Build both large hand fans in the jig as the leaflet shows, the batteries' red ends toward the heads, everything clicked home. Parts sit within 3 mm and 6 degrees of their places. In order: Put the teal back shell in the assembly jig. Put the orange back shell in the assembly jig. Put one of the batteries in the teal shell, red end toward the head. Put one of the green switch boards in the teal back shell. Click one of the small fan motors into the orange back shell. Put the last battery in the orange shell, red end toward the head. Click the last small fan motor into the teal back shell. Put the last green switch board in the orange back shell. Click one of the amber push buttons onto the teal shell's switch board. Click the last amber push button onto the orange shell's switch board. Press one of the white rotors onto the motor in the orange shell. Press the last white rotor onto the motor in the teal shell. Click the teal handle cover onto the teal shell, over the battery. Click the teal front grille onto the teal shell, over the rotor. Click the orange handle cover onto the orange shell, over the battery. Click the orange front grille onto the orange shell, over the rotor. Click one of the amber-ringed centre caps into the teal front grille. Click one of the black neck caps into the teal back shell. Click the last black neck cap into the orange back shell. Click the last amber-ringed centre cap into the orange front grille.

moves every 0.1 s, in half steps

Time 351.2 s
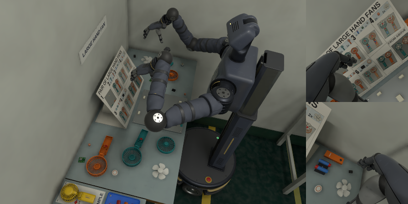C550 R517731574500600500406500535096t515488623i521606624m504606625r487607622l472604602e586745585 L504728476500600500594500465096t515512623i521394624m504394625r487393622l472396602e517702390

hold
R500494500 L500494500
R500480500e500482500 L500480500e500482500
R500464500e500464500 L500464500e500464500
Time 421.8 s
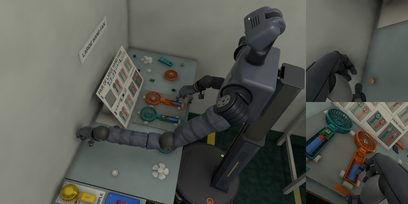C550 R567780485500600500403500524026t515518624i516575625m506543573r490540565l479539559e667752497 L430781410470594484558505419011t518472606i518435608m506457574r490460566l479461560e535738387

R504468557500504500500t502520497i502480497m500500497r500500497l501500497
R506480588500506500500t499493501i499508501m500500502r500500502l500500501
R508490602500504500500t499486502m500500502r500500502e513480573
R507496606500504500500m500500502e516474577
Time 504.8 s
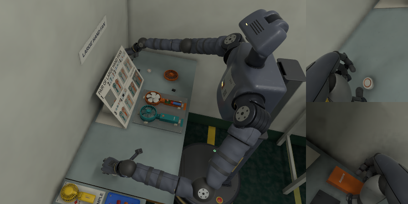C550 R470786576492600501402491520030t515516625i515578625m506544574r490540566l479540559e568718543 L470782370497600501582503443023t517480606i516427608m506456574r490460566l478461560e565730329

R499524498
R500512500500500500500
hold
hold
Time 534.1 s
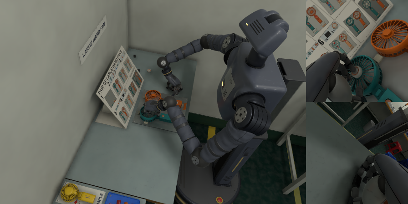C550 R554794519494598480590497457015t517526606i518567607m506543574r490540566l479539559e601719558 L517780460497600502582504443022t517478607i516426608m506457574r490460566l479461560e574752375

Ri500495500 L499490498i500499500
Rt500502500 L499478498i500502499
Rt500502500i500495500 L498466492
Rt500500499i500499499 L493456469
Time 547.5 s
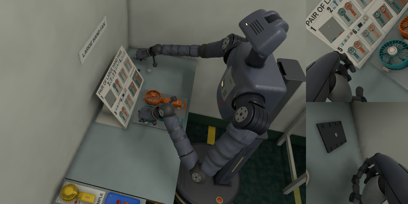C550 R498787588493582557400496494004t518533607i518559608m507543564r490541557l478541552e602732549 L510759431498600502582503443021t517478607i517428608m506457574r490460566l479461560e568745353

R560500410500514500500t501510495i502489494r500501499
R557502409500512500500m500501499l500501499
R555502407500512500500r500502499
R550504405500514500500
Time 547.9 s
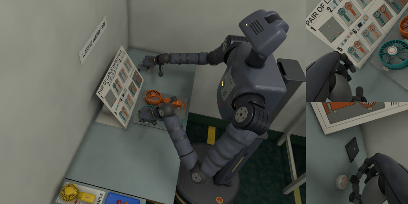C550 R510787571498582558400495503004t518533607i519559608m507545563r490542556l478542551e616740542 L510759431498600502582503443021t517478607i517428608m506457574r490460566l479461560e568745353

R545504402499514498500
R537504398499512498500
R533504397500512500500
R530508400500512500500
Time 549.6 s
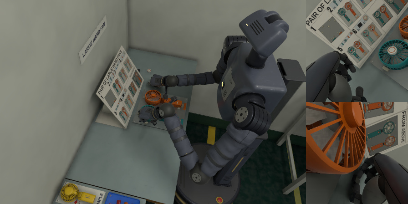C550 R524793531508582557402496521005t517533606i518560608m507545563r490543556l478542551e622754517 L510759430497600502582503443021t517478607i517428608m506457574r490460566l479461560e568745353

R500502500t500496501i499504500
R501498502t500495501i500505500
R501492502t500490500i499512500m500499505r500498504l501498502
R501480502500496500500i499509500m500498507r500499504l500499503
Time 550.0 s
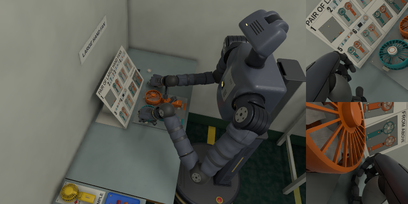C550 R524793531509582557402496521015t517526607i518567608m507544564r490542557l478541551e623754517 L510759431498600502582503443021t517478607i517428608m506457574r490460566l479461560e568745353

R502472499498490501500t500496500i499505500m500498507r500498507l500498506e507488525
R502476499494480502500m500500506l500500504
R502486501492470500500t500501500i500499500m500501504r500500503l500500502
R502492501490464501500m500501503r500500502l500500502
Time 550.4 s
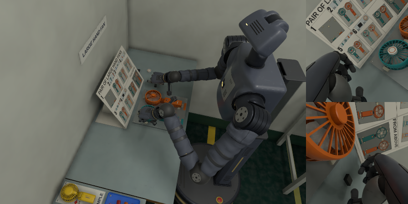C550 R524788531502583555401496509021t517522607i517572608m507543572r490540563l478540557e626750525 L510759430497600502582503443021t517478607i517428608m506457574r490460566l479461560e568745353

R502494501490462501500r500500502
R502494501491464498500
R502492501491464498500r500500501l501499502
R502492501489464499500
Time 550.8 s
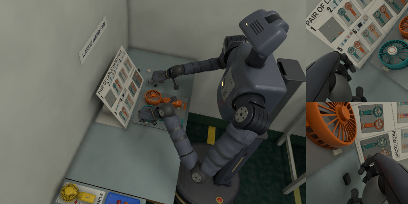C550 R525787531488587548402496482020t517522606i517571608m507543574r490540565l478540558e630740539 L510759431497600502582503443021t517478607i517428608m506457574r490460566l479461560e568745353

R501494504489464497500
R501494504491464496500
R501494502493464496500
R500494500492464494500
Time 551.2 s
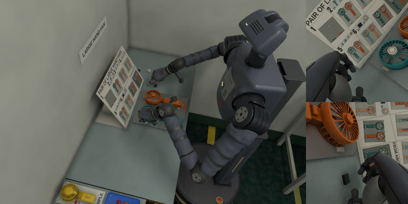C550 R525786531477590536412496452020t517522606i517571608m507543574r490540566l479539560e629725554 L510759431497600502582503443021t517478607i517428608m506457574r490460566l479461560e568745353

R500494500490464495500
R500494500492464494500
R500494500491464492500
R498494501491464492500
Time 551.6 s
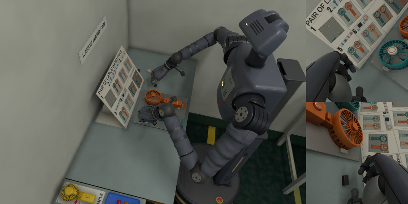C550 R524784530473594523429497430020t517522606i517571608m506543574r490540566l479539560e620707566 L510759431497600502582503443021t517478607i517428608m506457574r490460566l479461560e568745353

R499494502494466493500
R498496501496466493500
R498496499493464491500
R496494495493462491500
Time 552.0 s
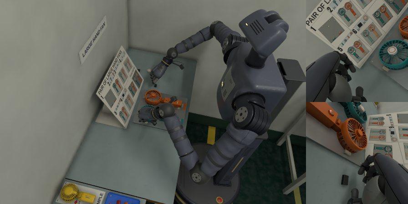C550 R524784531473595514446497416020t517522606i517571608m506543574r490540566l479539560e614702568 L510759431497600502582503443021t517478607i517428608m506457574r490460566l479461560e568745353

R496492495495462491500
R497494497495464491500
R497494497495466491500
R499496498498478494500
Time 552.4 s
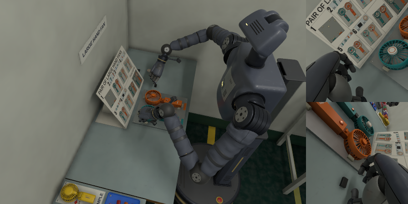C550 R523782530477597503472496404020t517522606i517571608m506543574r490540566l479539560e609708565 L510759431497600502582503443021t517478607i517428608m506457574r490460566l479461560e568745353

hold
hold
R500502500500500500500
hold
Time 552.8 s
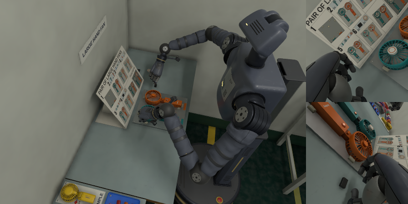C550 R523782529479598501478496402020t517522606i517571608m507543574r490540566l479539560e608708565 L510759431497600502582503443021t517478607i517428608m506457574r490460566l479461560e568745353

R500500500
hold
hold
R501518498500498500500
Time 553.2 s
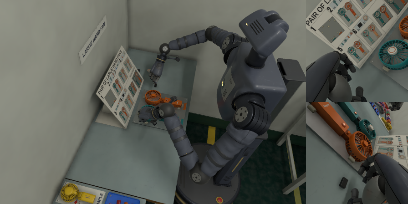C550 R523782529478598501478496402020t517522606i517571608m507543574r490540566l479539560e608708565 L510759431497600502582503443021t517478607i517428608m506457574r490460566l479461560e568745353

R499536496502496499500
R499546496
R499544498
R501536498
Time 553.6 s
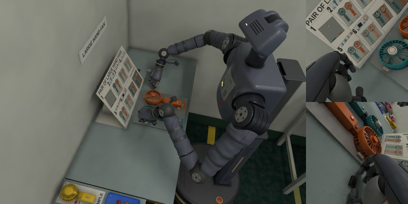C550 R523791529479598501480497402020t517522606i517571608m507543574r490540566l479539560e606714562 L510759431498600502582503443021t517478607i517428608m506457574r490460566l479461560e568745353

R500524500
R501512502
hold
hold
Rt501505500i501495500
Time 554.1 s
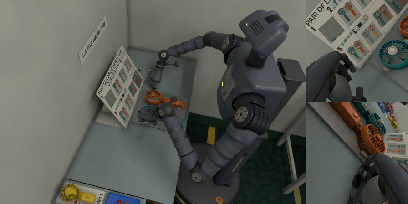C550 R523794529479598501480497402020t517522606i517571608m506543574r490540566l479539560e606716561 L510759431497600502582503443021t517478607i517428608m506457574r490460566l479461560e568745353

hold
Ri500495500
Ri500495500
Rt500502500i500495500
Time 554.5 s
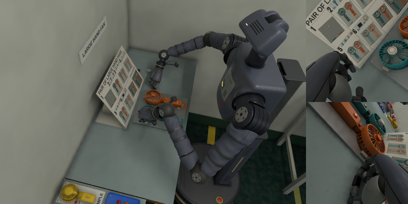C550 R523794529479598501480497402012t517527606i518564608m507543574r490540566l479539560e606716561 L510759431497600502582503443021t517478607i517428608m506457574r490460566l479461560e568745353

Rt500502500i500495500
Rt500500499i500499499
Rt501505498i501495498m500500498r500500498l500501498
Rt501509497i502492496m500500497r500500497l501500497
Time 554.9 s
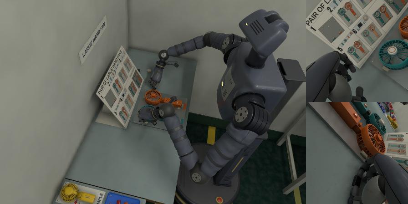C550 R523794529479598501480497402010t518528606i518563607m507544573r490540565l479539559e606716561 L510759431498600502582503443021t517478607i517428608m506457574r490460566l479461560e568745353

Rt501509497i502491496m500500497l501500497
R499488498t501511496i502489495m500500497r500500497l501500497
R500464494m500500497r500500497
R506442477498500501500t500507497i501491497m500500497l500500498
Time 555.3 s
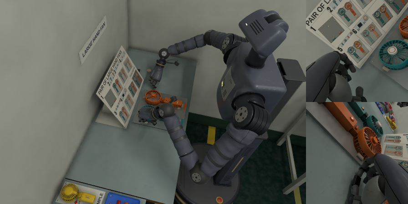C550 R523791528479598501480497402010t518529607i518563608m507544569r491540561l479539555e607714562 L510759431498600502582503443021t517478607i517428608m506457574r490460566l479461560e568745353

R515430452t499504498i500494498m500500497r500500497l500500498
R523430429t500504498m500500497l500500498
R528438415500502500500m500500497r499501497l500501498
R529452406m500500497l500501498
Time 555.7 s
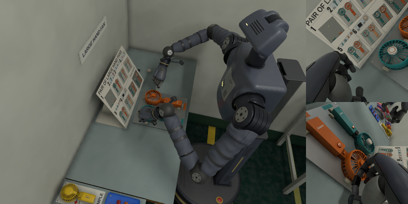C550 R528776514479598501479497402010t518529607i518564608m507544565r490540558l479540553e609706566 L510759431497600502582503443021t517478607i517428608m506457574r490460566l479461560e568745353

R530464402m500501498
R529494413499502498500r500501499l500501499
R522538431m500501499
R514562454
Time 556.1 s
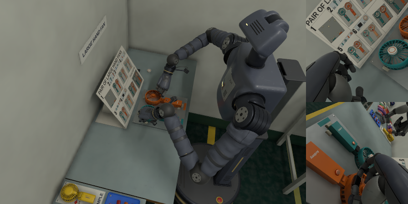C550 R534778494479598502478497402010t518529607i518564608m507545563r490542557l478541551e608711564 L510759430497600502582503443021t517478607i517428608m506457574r490460566l479461560e568745353

R509558479r500501499l500501499
R502538493
Rr500501499
R500502500
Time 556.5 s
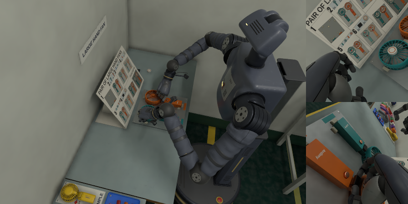C550 R534784492479598501478497402010t518529607i518564608m507545563r490543556l478542551e608716561 L510759431497600502582503443021t517478607i517428608m506457574r490460566l479461560e568745353

hold
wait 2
R500504500
R499508498
R499508498
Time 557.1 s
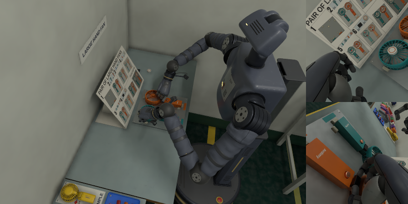C550 R534785492479598501478497402010t518529607i518564608m507545563r490543556l478542551e608717561 L510759431497600502582503443021t517478607i517428608m506457574r490460566l479461560e568745353

R499508498
R500508500
R500506500
R502506499
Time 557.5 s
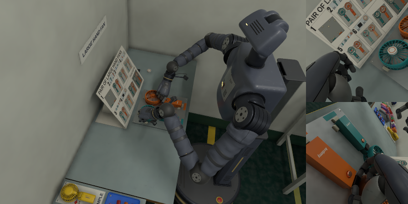C550 R534787492479598501478497403010t518529607i518564608m507545563r490543556l478542551e607718560 L510759431497600502582503443021t517478607i517428608m506457574r490460566l479461560e568745353

R502508499
R500508500500498500500t499504498i501493497
Rt499505498i501492497
R500506500500500500500t500506497i502491496
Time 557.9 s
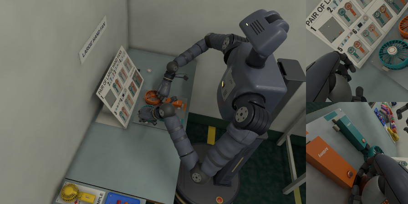C550 R534787492479598501479496402010t517529606i518564608m507545563r490543556l478542551e607718560 L510759431497600502582503443021t517478607i517428608m506457574r490460566l479461560e568745353

Rt500507497i502490495
Rt500506497i501492496
R500504500t500502499i500497499
R500500500t500499500i500501500
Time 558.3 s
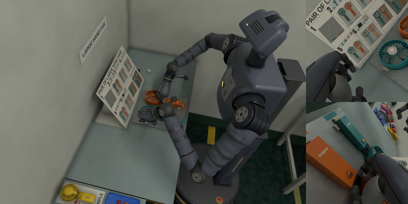C550 R534787492479598501478496402011t517529606i518564608m507545563r490543556l478542551e608718560 L510759431497600502582503443021t517478607i517428608m506457574r490460566l479461560e568745353

R500498500t500497500i500502500
R500494500t500496500i500503500
R501484502t499495500i499504500
R502478508t499497500i499504500m500499505r500500503l500498504
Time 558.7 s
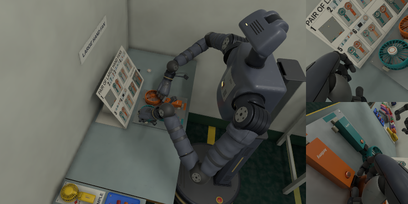C550 R534785492479598501479496402018t517524606i517568608m507545563r490543556l478542551e608717561 L510759431498600502582503443021t517478607i517428608m506457574r490460566l479461560e568745353

R504484522t500499500m500499506r500499504l500499503
R505494532m500500506r500498507l501498506
R505502524m500500506r500499503l501500503
R503508512m500500505r500500502l500500503
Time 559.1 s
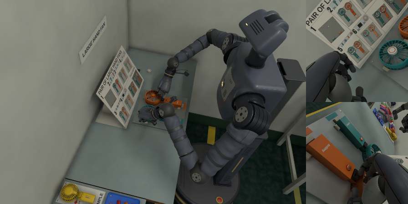C550 R535784497479598501479496402018t517524606i517570608m507544571r490541562l479540556e609713563 L510759431497600502582503443021t517478607i517428608m506457574r490460566l479461560e568745353

R501518504r500500502l500500502
R500528500m500500502
R502530501r500500502
R505534503r500500502l500500501
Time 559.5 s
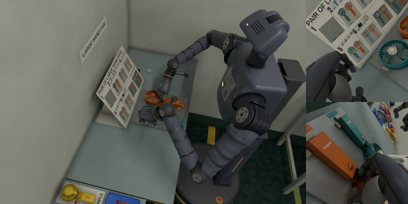C550 R534786497478597500478495402017t517524606i518568604m507544574r490541564l478540558e610714562 L511759430497600502582504443021t517478607i517428608m506457574r490460566l479461560e568745353

R505532505i499503505
R506526507i499504507
R506512507i498505508r500499501l501499501
R506498507i498506508
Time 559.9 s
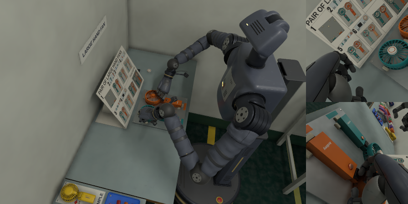C550 R535786497478598499478494403017t517524606i518568605m507544574r490541565l478540559e610714562 L511759430497600502582503443021t517478607i517428608m506457574r490460566l479461560e568745353

R505498505i498506507
R502502501
Ri499505504
hold
Rt500497500i499508502
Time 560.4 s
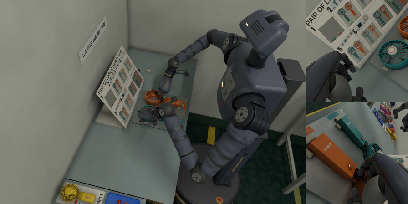C550 R535785498479598500478496402018t517524606i517570609m507544574r490540566l479539560e610713563 L510759431497600502582503443021t517478607i517428608m506457574r490460566l479461560e568745353

R500504500i499509502
R500502500i499509501
R499498498t499499500i499508501
R499494498
